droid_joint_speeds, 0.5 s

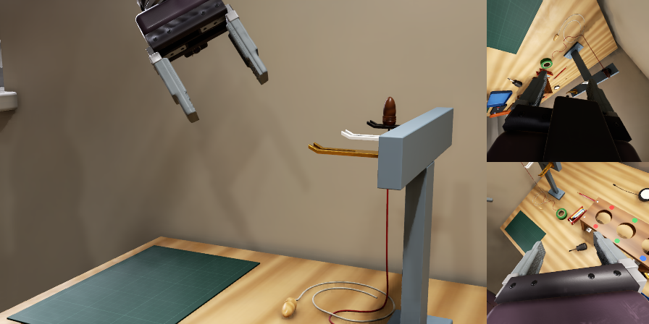R joints 32 -13 44 147 115 42 12, 292 -174 1072, 58 35 -73, 41 -91 -11, 94. L joints 21 3 52 106 95 34 -16, 430 200 1036, 49 -41 -77, 87 18 46, 79. Torso joints 810. Base. Camera 474 -495 1085, -3 98 -19, 100 3 -1

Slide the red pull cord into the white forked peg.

[0.00, 0.00, 0.00, 0.00, 0.00, 0.00, 0.00, 0.00, -0.12, 0.00, 0.00, -0.18, -0.20, -0.12, -0.34, 0.20, 0.000, 0.000, 0.000, 0.000]
